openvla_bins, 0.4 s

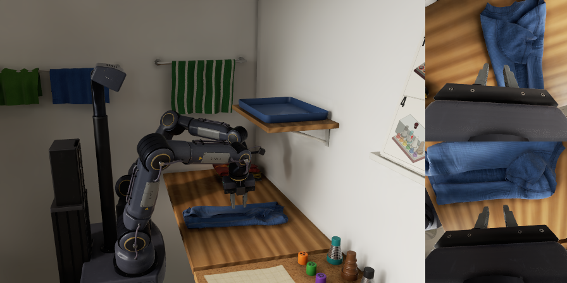R 97 233 1468, 4 85 52, 99 -10 9, 32. L 143 190 1639, 20 95 24, -22 28 -93, 33. Base. Camera 729, -1 -96 -27

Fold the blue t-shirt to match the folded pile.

153 128 134 125 129 128 74 139 129 132 128 177 144 76 128 128 128
